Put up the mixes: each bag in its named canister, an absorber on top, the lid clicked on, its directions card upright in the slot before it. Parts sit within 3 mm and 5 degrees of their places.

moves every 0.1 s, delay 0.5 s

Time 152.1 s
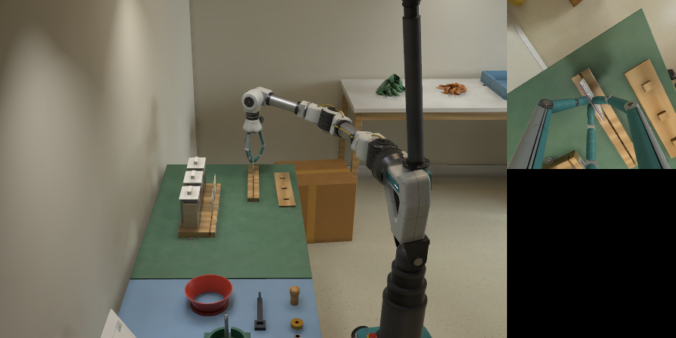C525 R497767852500600500549500413004t500491700i507504700m493503700e581708822

R502487499m513495495
R500476493
R496467483i486491494
R491462469
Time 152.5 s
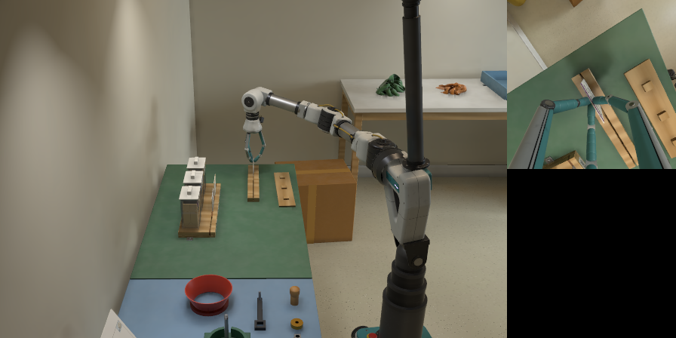C525 R497767852500600500549500413001t500493699i507504699m494502699e581708822

R486461455e483490493
R482464445e481490491
R480467439e479488490
R479471436e476490488
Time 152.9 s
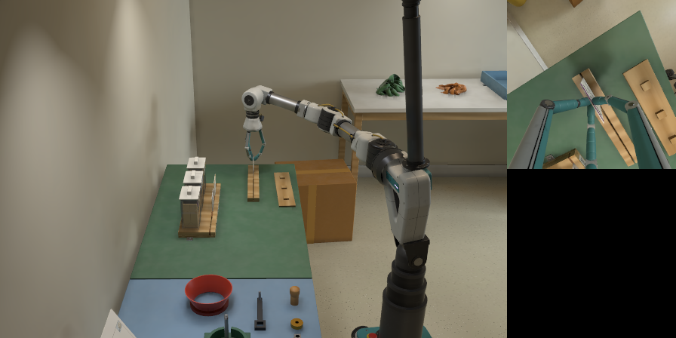C525 R497764851500600500549500413000t500494698i506504699m495502699e580707822

R479473435
R479476434m513496495
R479478433
R478480433
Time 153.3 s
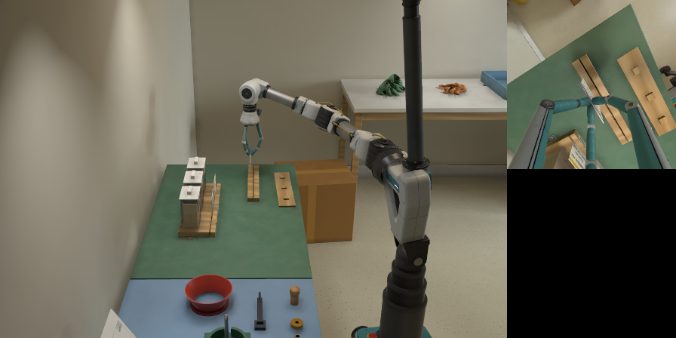C525 R491751836500600500549500413000t500494698i506503699m495502699e576704820

R478481432
R478483432499499500500
R478485432
R478487431
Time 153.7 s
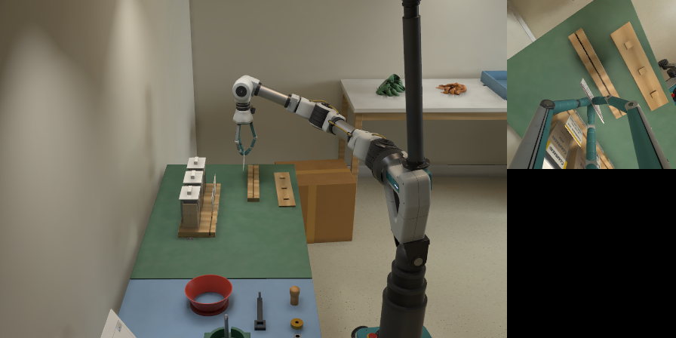C525 R485744818500600501549500413000t500494698i506503699m495502699e569701815

R477489431i486490493m514497495e469486471
R477492430e470484469
R477494431e468487466
R478498431i485492494m512493495e469492465
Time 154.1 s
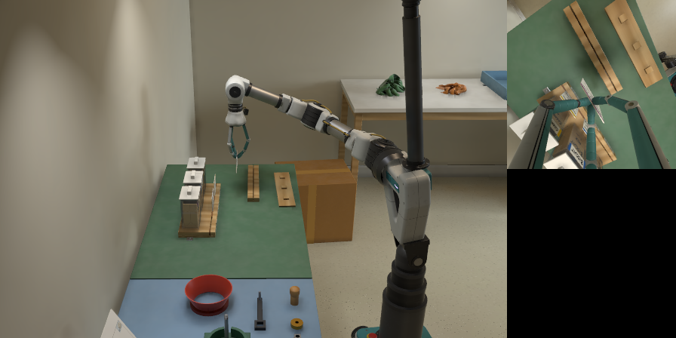C525 R477738795500600500550500413000t500494698i506503699m495502699e559699808

R478503431e468499463
R478508432e468501461
R478513433e471504461
R479522436
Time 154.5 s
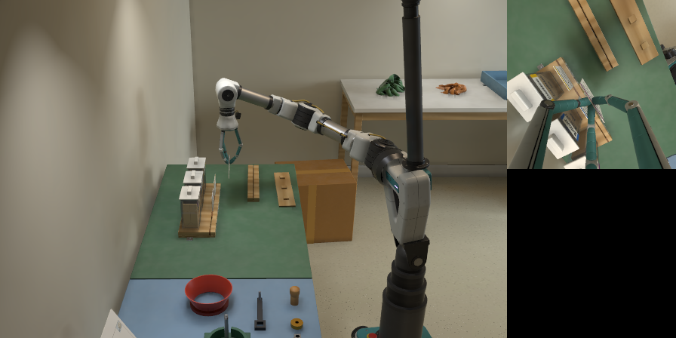C525 R470736776501600500550500413000t500494698i507503699m496502699e549694799

R481533441
R484542451
R489547463
R494544476
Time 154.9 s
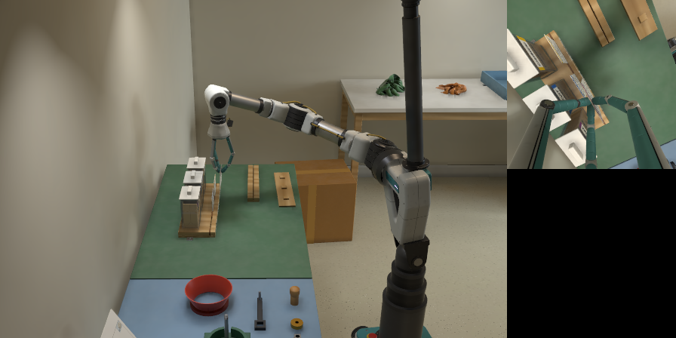C525 R462738752501600500550500413000t500494698i506503699m495501699e539693787

R498536487
R500525494
Ri486491494m513495495
hold
